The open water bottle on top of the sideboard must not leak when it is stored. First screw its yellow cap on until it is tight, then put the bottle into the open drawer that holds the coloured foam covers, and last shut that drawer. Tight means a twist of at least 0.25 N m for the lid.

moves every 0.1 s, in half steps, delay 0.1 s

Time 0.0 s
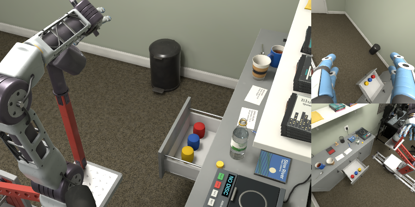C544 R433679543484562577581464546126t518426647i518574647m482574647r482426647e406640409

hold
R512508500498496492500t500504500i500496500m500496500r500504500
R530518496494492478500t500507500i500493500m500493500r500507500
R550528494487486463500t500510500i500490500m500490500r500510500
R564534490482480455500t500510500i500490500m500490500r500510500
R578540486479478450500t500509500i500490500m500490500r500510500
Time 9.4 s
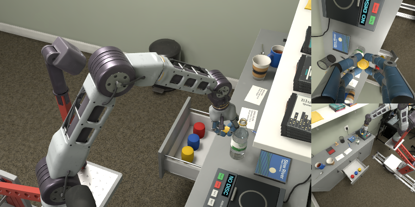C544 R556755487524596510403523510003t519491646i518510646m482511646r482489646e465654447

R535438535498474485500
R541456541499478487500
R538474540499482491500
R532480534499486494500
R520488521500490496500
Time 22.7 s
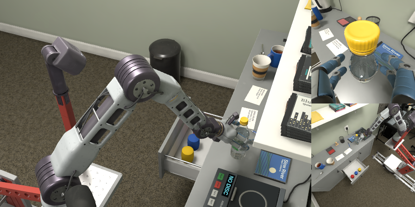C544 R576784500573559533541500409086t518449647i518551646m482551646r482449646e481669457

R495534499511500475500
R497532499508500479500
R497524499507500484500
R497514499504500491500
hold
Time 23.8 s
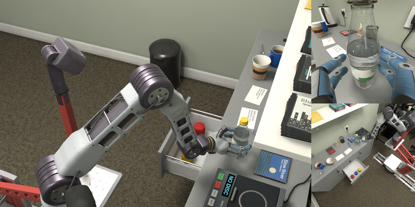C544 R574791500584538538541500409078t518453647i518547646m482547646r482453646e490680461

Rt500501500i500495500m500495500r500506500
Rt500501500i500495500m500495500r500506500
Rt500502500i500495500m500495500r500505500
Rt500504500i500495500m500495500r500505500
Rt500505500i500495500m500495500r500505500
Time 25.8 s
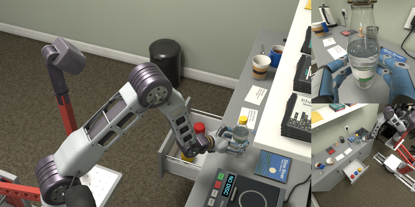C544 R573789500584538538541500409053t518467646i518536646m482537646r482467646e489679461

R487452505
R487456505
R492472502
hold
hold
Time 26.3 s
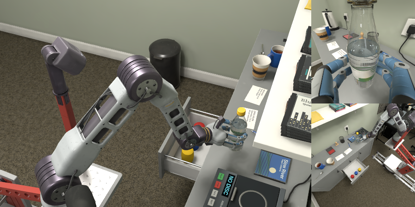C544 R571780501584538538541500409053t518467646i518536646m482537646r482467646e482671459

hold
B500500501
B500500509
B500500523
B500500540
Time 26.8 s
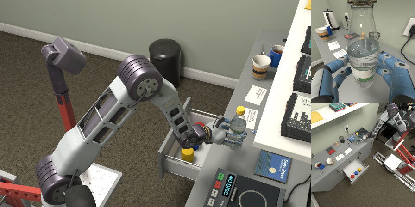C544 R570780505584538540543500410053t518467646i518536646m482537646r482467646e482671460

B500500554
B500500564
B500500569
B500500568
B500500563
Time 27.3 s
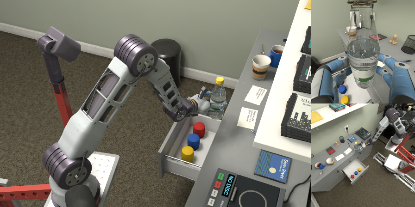C544 R554780552573538557561500421053t518467646i518536646m482537646r482467646e478671487

B500500554
B500500542
B500500526
hold
hold
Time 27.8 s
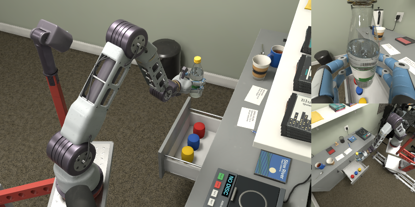C544 R536780584563538568573500432053t518467646i518536646m482537646r482467646e470671510

hold
hold
R502506503492496495500
R505516509484490489500
R508524514476484484500
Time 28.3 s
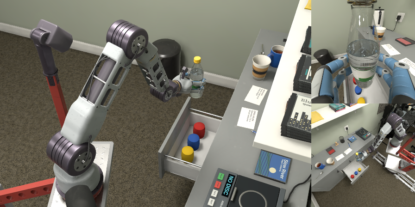C544 R537781583563539567574496433053t518467646i518536646m482537646r482467646e471671510

R510530517469480479500
R512536521462476476500
R512542521458472472500
R512544521456470470500
R512546521456468470500
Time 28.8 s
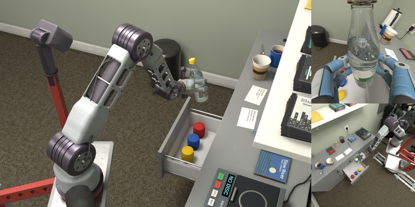C544 R540791589558548566581460458053t518467646i518536646m482536646r482467646e474677514

R513546518456466470500
R514546515456464470500
R512544516458464469500
R511544514459464471500
R512544512459462471500
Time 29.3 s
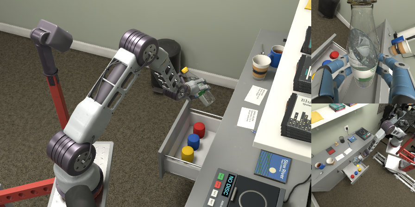C544 R543804594552558563571430505053t518467646i518536646m482536646r482467646e479685518

R512546509459462471500
R512544509460460472500
R511544507460460472500
R510544506460458472500
R510544506461458474500
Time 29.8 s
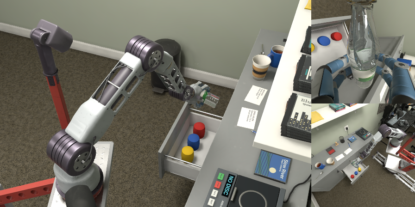C544 R546817596546568557541427554053t518466646i518536646m482536646r482467646e483694522

R511542503463458473500
R510542501464456475500
R510542501462456476500
R511542498462454476500
R511542498463454478500
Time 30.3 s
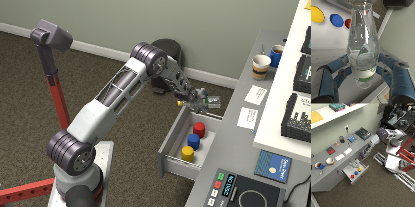C544 R549830597541576550496447585053t518466646i518536646m482536646r482467646e487704525

R511540496466454478500
R509540495466452478500
R510540494464452479500
R511540491465452481500
R510538489465452481500
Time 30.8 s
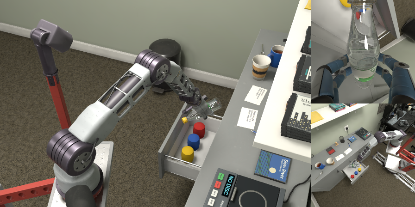C544 R552842595537584541449481584053t518467646i518536646m482536646r482467646e489714527

R510538489466452483500
R508538490466452486500
R510532489469454488500
R508526490475458489500
R507522491479466492500
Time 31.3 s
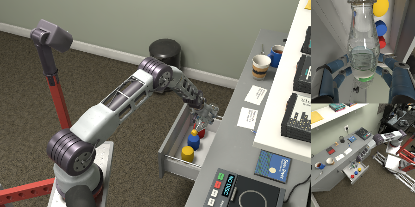C544 R554852592534589530417512555053t518467646i518536646m482536646r482467646e491723528

R505516492483476494500
R504508495491486496500
hold
R500496500
hold
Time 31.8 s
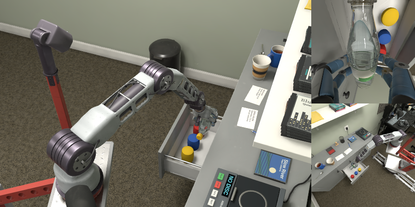C544 R555856591533591526411520540053t518467646i518536646m482536646r482467646e492728529

hold
R500504500e501504502
R503518501e504516500
R503534501e508530502
R502546499e509538504
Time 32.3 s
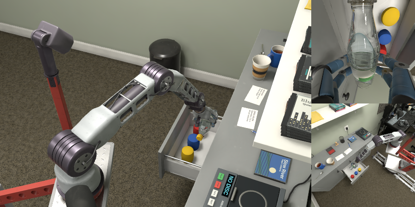C544 R556859591533591527411520540053t518467646i518536646m482536646r482467646e493729529

R500540500e508534505
R500534500e507528503
R498536501e505530501
R497540499e507532503
R499540498e505534501
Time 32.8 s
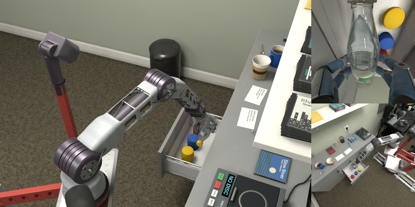C544 R556870591533591526411520540053t518467646i518536646m482536646r482467646e495739530

R500538500e505534501
R497544499e504540502
R497544499e502540503
R499540498e501536502
R498530501e503530501
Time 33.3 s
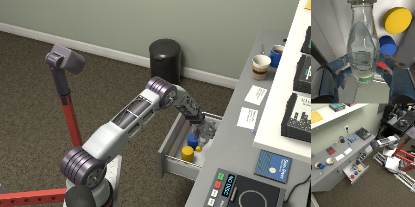C544 R555882591533591526411520540053t518467646i518536646m482536646r482467646e496750530

R498516501
hold
hold
hold
hold
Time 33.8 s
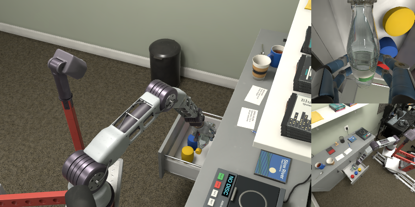C544 R555885591533591527411520540053t518467646i518536646m482536646r482467646e497754530

hold
R509518495
R519542489499500498500
R527562484
R533566485
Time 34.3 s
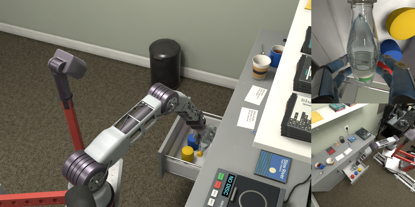C544 R558892589533591526411521540053t518467646i518536646m482536646r482467646e498758530

R536574483
R535574484
R530566487
R523556491
R515542494
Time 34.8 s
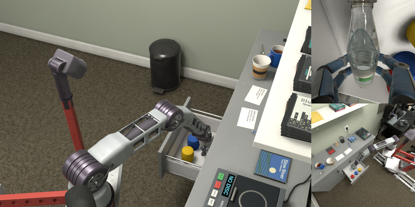C544 R566911586533591526411521540053t518467646i518536646m482536646r482467646e503779527

R510530494
R505514497
hold
hold
hold
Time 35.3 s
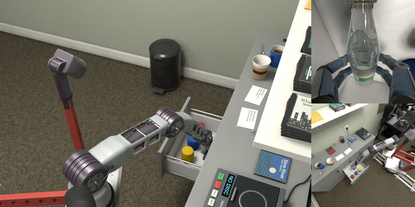C544 R568916585533591526411521540053t518467646i518536646m482536646r482467646e503788525

R500498500
R500502500
R500508500
R500510500
R500510500
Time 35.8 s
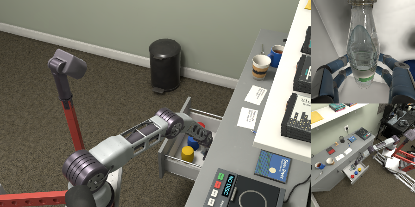C544 R568918585533591526411521540053t518467646i518536646m482536646r482467646e503789525

R500508500
R500508500
R500508500
R499498498
hold
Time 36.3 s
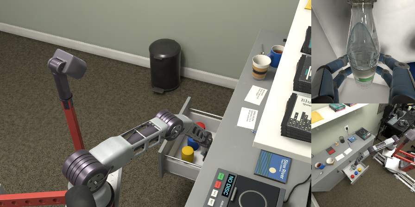C544 R568920585533590526411521540053t518467646i518536646m482536646r482467646e503792525

R500498500
hold
hold
hold
R500500500t500510498i500484497m500484497r500516497
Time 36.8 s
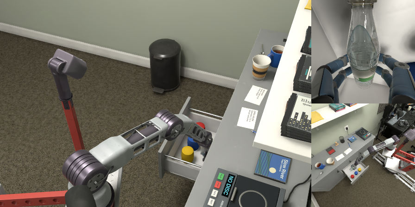C544 R568920585533591526411521540053t518467646i518536646m482536646r482467646e503792525

Rt500503500i500495500m500495500r500505500
Rt500499500i500501500m500501500r500499500
hold
hold
Rt500500499i500500499m500499500r500500499
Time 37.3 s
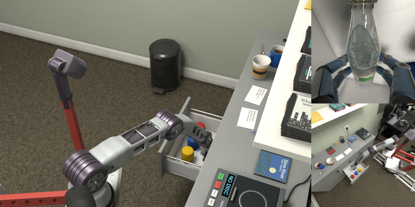C544 R568919585533591526411521540058t518464646i518538647m482539647r482464646e503792525

Rt500497500i500502500m500502500r500498500
Rt500492500i500506500m500506500r500492500
Rt500488500i500510500m500511499r500487500
Rt500491500i500507500m500508500r500490500
Rt500496500m500503500r500495500
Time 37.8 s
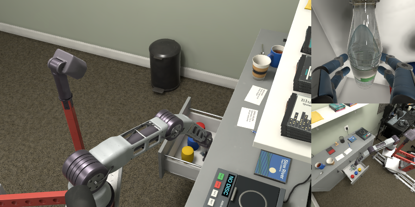C544 R568920585533591526411521540075t518454646i518546647m482546646r482455646e503792525

hold
hold
Rm500499500
hold
hold
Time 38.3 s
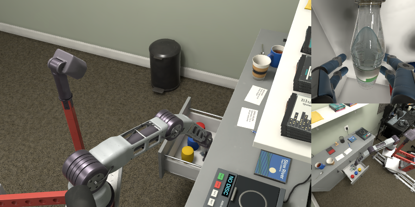C544 R568920585533591526411521540079t518453646i518547647m482548646r482453646e503792525

R500496500
R498474504
R495448508499500498500
R492422510i500499500
R486412508
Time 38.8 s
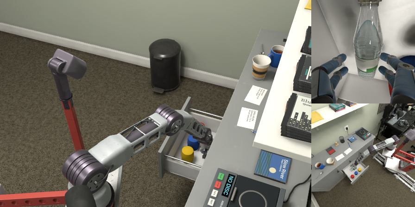C544 R568914585534590526411522540079t518453646i518548647m482548646r482453646e503786526

R474402511497502502500
R459402513493502504500
R446404516491502505500
R439410515490504506500
R430414516489504504500
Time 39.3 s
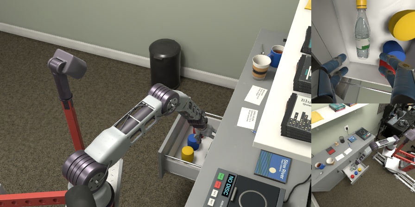C544 R558887589532592522411522540079t518453646i518547647m482548646r482453646e498759530

R425420515485504502500
R416432515484504500500
R406444519484502500500
R398460521483502499500
R395474523482500497500
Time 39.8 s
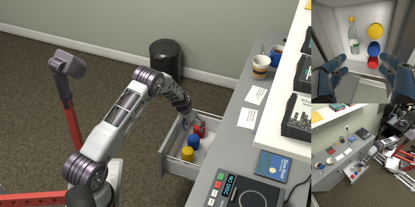C544 R535868592532594509412526540079t518453646i518547647m482548646r482453646e484738535

R392484525483498494500
R392490525483498491500
R391500523483498487500
R392512522484498484500
R396532518485498483500
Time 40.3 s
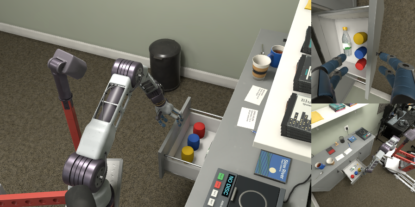C544 R507866598540591495415540533079t518453646i518547647m482548646r482453646e464734544

R403550514486498480500
R415570509487498478500
R429582505490500476500
R466590497494504478500
R499588491497506483500
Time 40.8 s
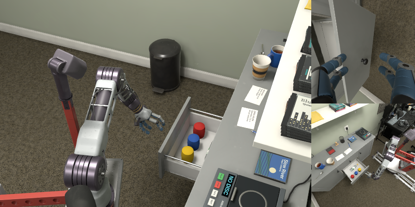C544 R485882600557580485424559527078t518453646i518547647m482548646r482453646e443751555

R518578487497508488500
R520560486499508491500
R514532492
R505510497
hold
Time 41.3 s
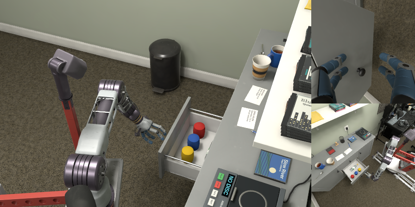C544 R489897598563575480431566531078t518453646i518547647m482548646r482453646e442771558

hold
R515500494
R530500487
R539500484
R541500483
R553500475
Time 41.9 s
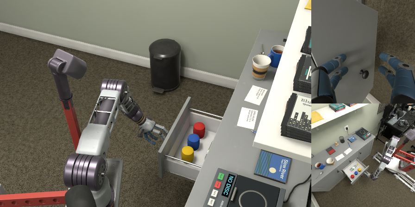C544 R493897595563575481431566531077t518455646i518547647m482548646r482453646e446770557

R566502470r500500501
R574502468500500500500t500495501
R573502466t500494501r500499501
R574500465t500494501
R574500465t500493501
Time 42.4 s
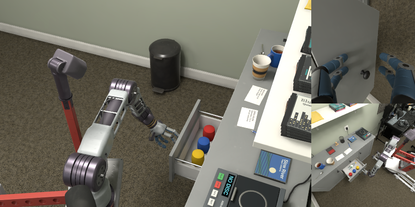C544 R508897589563575480431566530075t518456646i518547647m482548646r482453647e457769555

R574500465t500493500
R574500465t500492500
R576500467r500500499
R574500465
R574500465t500492499
